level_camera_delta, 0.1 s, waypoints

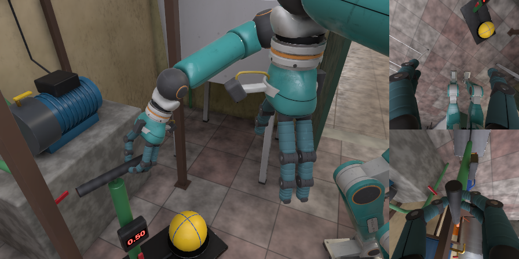R -169 453 502, -49 86 -15, 64 23 -74, 18, tips 0 -17 145, 12 18 146, -12 18 145. L 118 263 305, 0 100 0, -10 0 99, 126, tips 0 75 145, 12 -74 147, -12 -74 147. Camera 1009, -1 57 82, 100 2 0

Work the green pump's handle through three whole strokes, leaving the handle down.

R501502501499501498502t500498500i500502500m500502500 L500500500
